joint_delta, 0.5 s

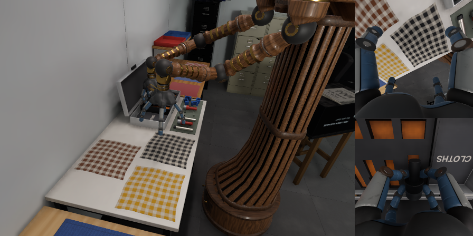R joints 34 62 -94 71 64 -77 6, 757 -194 903, -1 0 -100, 82 57 0, 52, tips 0 -27 177, 28 3 177, 3 45 178, -44 -3 177. L joints -50 48 79 105 -49 -107 46, 644 263 1029, 0 0 -100, 0 -100 0, 195, tips 0 110 179, 110 0 179, 0 -110 179, -110 0 179. Torso joints 535. Base. Camera 577 1213 1640, -1 -85 -53, -100 -3 6

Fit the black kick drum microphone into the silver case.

R500497497499494505497485t501511495i484486491m485484494r515514494 B500500500
